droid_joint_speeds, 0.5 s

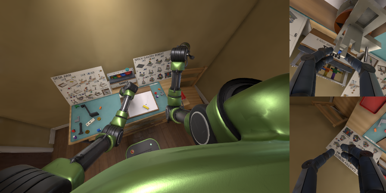R joints 18 20 123 -32 -73 -150, 596 -477 409, 46 -36 -81, -42 72 -55, 15, tips 0 -16 145, 12 15 146, -12 15 147. L joints -33 23 71 -42 -92 -23, 657 -13 114, 70 -5 -72, -25 92 -30, 22, tips 0 21 146, 12 -19 147, -12 -18 146. Torso joints 762. Base. Camera 98 -24 891, 47 -16 -87, -33 -94 0

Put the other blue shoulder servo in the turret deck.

[-0.08, -0.28, 0.30, 0.34, -0.23, 0.39, 0.88, 0.000, 0.000, 0.000, 0.000, 0.000, 0.000, 0.000, 0.000, 0.000, -0.02, -0.16, 0.45, -0.03, -0.24, -0.16, 0.83, 0.000, 0.000, 0.000, 0.000, 0.000, 0.000, 0.000, 0.000, 0.000, 0.000, 0.000, 0.000, 0.000]
